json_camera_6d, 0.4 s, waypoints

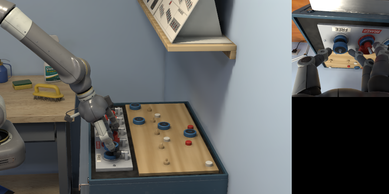R -124 149 1638, 39 84 37, -12 -35 93, 51, tips 0 -39 176, 30 104 171, 0 36 178, -30 103 172. Base. Camera 799, 2 -94 -35
{"arm": {"position": [-0.124, 0.149, 1.638], "rotation": [-0.914, 0.404, 0.038, -0.117, -0.353, 0.928], "gripper": 0.051, "thumb": [0.000, -0.039, 0.176], "index": [0.030, 0.104, 0.171], "middle": [0.000, 0.036, 0.178], "ring": [-0.030, 0.103, 0.172]}, "base": [0.000, 0.000, 0.000]}

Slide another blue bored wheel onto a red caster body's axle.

{"arm": {"position": [-0.096, 0.121, 1.647], "rotation": [-0.912, 0.409, 0.033, -0.125, -0.353, 0.927], "gripper": 0.061, "thumb": [0.000, -0.043, 0.176], "index": [0.030, 0.123, 0.159], "middle": [0.000, 0.041, 0.178], "ring": [-0.030, 0.122, 0.159]}, "base": [0.000, 0.000, 0.000]}
